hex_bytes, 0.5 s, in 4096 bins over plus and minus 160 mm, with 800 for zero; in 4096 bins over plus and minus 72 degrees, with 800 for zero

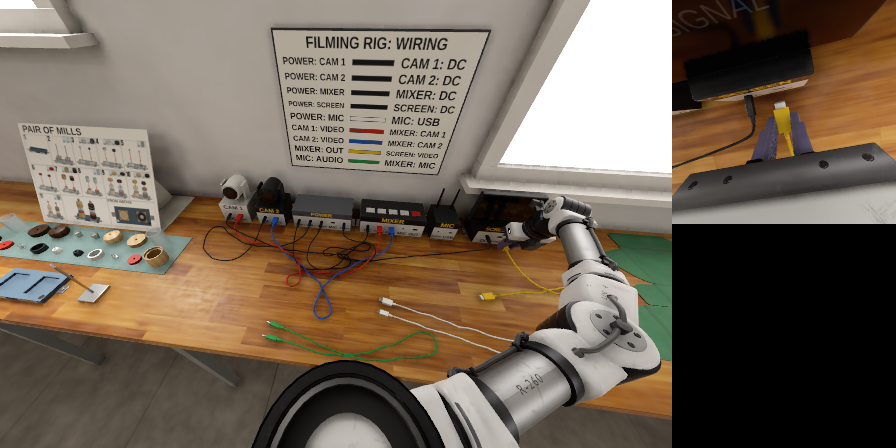R 560 567 478, 3 94 33, 99 1 -12, 19. Base. Camera 1466, 0 70 72, 100 0 0

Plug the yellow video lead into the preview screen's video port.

90C80B85B80180080DFF9800800800
